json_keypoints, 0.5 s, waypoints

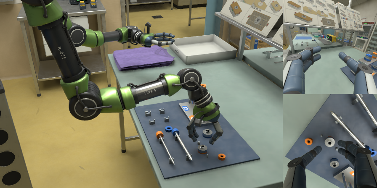R 517 -415 69, 0 0 -100, -54 84 0, 42, tips 0 -30 145, 12 29 147, -12 29 147. L 732 101 242, 72 -70 0, -70 -72 0, 45, tips 0 32 145, 12 -31 146, -12 -31 146. Base. Camera -81 -1025 735, 43 75 -50, 86 -51 -2
{"right": {"points": [517.4, -414.9, 188.8, 533.3, -440.8, 68.7, 500.4, -388.9, 68.9], "thumb": [0.0, -30.0, 145.3], "index": [11.5, 28.6, 146.9], "middle": [-11.5, 28.7, 146.6]}, "left": {"points": [646.3, 184.5, 242.3, 709.5, 77.4, 242.3, 755.2, 124.3, 242.5], "thumb": [0.0, 31.7, 145.3], "index": [11.5, -30.8, 146.2], "middle": [-11.5, -30.8, 146.2]}, "base": [0.0, 0.0, 0.000]}

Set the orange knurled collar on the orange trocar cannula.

{"right": {"points": [516.9, -415.7, 151.7, 532.1, -438.0, 31.8, 503.1, -393.0, 31.7], "thumb": [0.0, -26.0, 145.2], "index": [11.5, 23.1, 146.9], "middle": [-11.5, 24.2, 146.6]}, "left": {"points": [646.5, 184.6, 242.0, 709.6, 77.4, 242.3, 755.3, 124.5, 242.3], "thumb": [0.0, 31.0, 145.8], "index": [11.5, -30.9, 146.1], "middle": [-11.5, -30.9, 146.1]}}
